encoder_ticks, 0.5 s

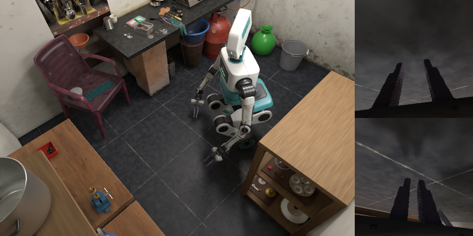R joints 10 21 -44 25 -46 44 39, 314 -196 96, 30 66 -69, -91 41 0, 14. L joints -6 15 -27 39 66 12 -31, 317 319 57, 61 6 -79, -10 99 -1, 40. Torso joints 12. Base. Camera 625 1316 2040, -5 -62 -79, -99 15 -5
2158,2282,1542,2329,1520,2545,2487,14,1976,2222,1742,2490,2802,2187,1696,40,12,0,0,2048

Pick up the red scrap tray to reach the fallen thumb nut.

2158,2282,1542,2329,1520,2545,2487,14,1976,2223,1740,2490,2801,2189,1697,40,12,-62,-9,2238
